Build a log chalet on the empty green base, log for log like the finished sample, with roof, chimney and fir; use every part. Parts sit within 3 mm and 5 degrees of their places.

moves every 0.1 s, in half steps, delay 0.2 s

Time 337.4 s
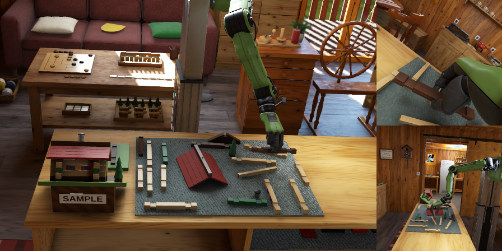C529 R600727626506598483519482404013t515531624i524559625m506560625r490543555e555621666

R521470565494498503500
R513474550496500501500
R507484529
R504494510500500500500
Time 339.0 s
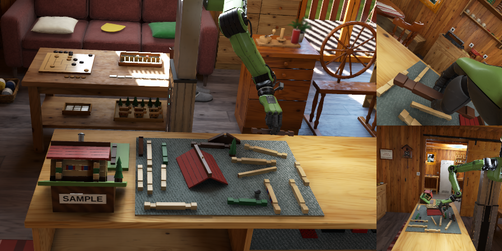C529 R598718646504597475521475406013t515531625i524559625m506560625r490543555e550621665

B450500499
B445500499
B441500499
B437500499
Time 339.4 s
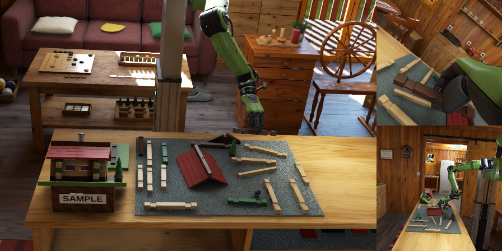C529 R579718643504597475521475406013t515531625i524559625m506560625r490543555e532621663

B433500499
B431500499
B428500498
B426500498
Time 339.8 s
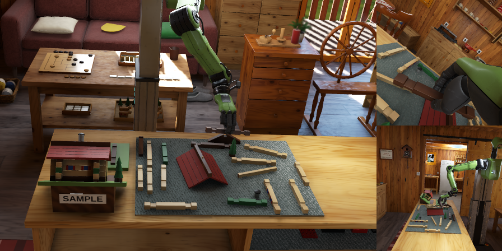C529 R555718641504597475520475405013t515531625i524559625m506560625r490543555e505621660

B425500498
B424500498
B424500498
B425500498
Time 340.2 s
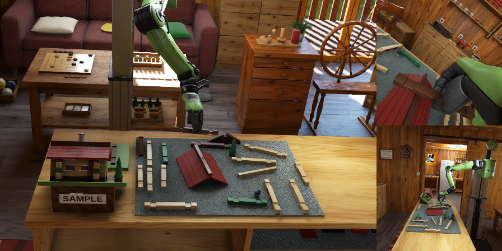C529 R520718637504597475520475405013t515531625i524559625m506560625r490543555e474621656

B426500499
B428500499
B431500499
B433500498
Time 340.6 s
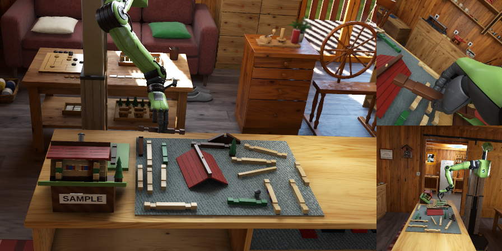C529 R488718633504597475520475405013t515531625i524559625m506560625r490543555e442621653

B437500498
B441500499
B446500499
B450500499
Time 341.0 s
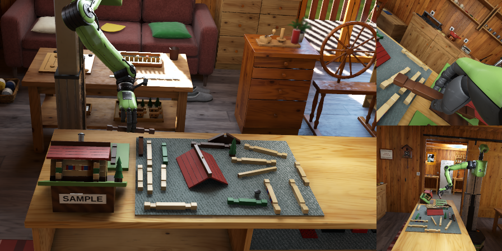C529 R460718630504597475519475405013t515531625i524559625m506560625r490543555e413621650

B456500499
B462500499
B468500499
B474500500
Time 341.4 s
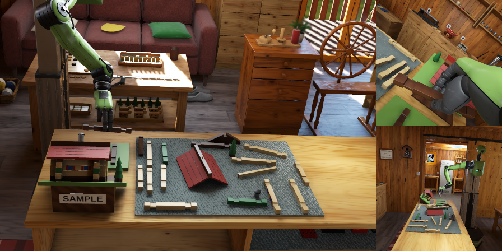C529 R439718628504597475519474405013t515531625i524559625m506560625r490543555e392621648

B481500500
B488500500
B494500500
hold
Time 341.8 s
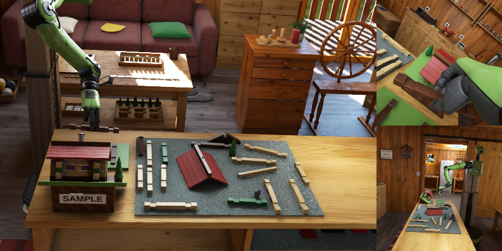C529 R429718627504597475519474405013t515531625i524559625m506560625r490543555e380621647

hold
hold
hold
hold
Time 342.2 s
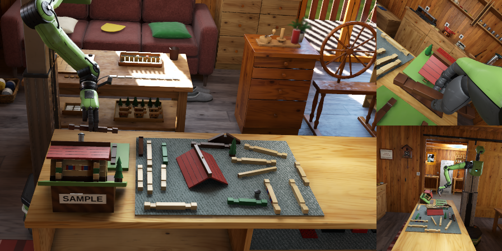C529 R429718627504597475519475405013t515531625i524559625m506560625r490543555e379621647

R502518493504504496500
R505540487512510492500
R506574489519516488500
R510598496523518484500
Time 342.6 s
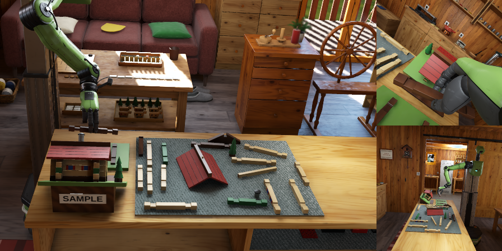C529 R429721626505597477516476404013t515531625i524559625m506560625r490543555e378622648

R508604506525516486500
R509590510520512490500
R507562507512506495500
R503538503507502499500
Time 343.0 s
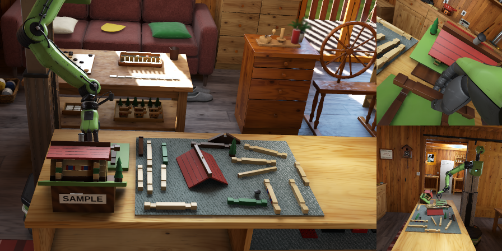C529 R431741627512599492503491400013t515531625i524559625m506560625r490543555e369643659

R500518500t503513496i498491497
hold
hold
hold
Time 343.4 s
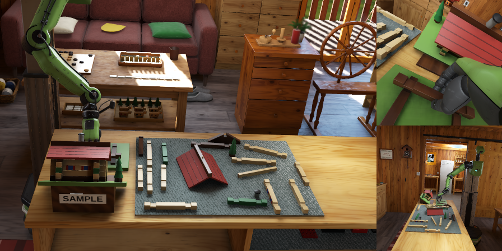C529 R432748628513599496502496400013t515531625i524559625m506560625r490543555e370652665

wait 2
R499498499
R497498497
R499500499
hold
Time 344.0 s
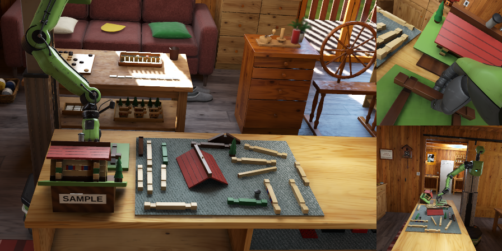C529 R431748628513599496502496400013t515531625i523559625m506560625r490543555e370652665

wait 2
R500500500500498500500
R501500501501492499500
R501502501501492499500
R501506501
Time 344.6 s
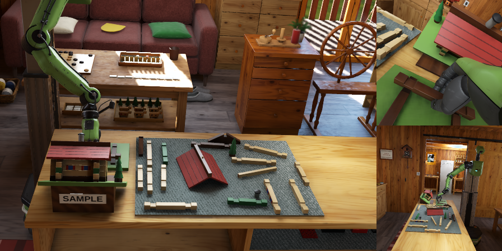C529 R431748627513599496502496400013t515531625i523559625m506560625r490543555e370652665

R500508500501498501500
R500510500
R500510500501500499500
R500510500t501513497m500497499
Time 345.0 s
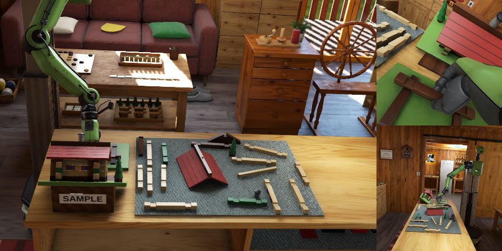C529 R431749627513599498506497400013t515531625i523559625m506560625r490543555e370652665

R500506500
R500502500500500500500
hold
hold
